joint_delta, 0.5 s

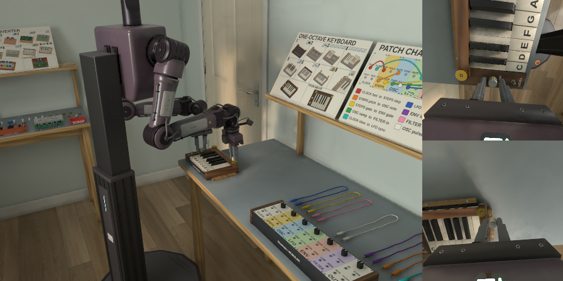R joints -22 1 0 116 8 -90 7, 355 -240 101, 7 -1 -100, -27 -96 -1, 19. L joints 0 0 -26 90 -39 -90 -40, 377 19 61, 0 0 -100, -97 26 0, 29. Torso joints 890. Base. Camera -737 -1380 804, 60 71 -37, 75 -66 -4

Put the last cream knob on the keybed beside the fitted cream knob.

R500500500500500500500482 L489483516526492469492500 B500500500
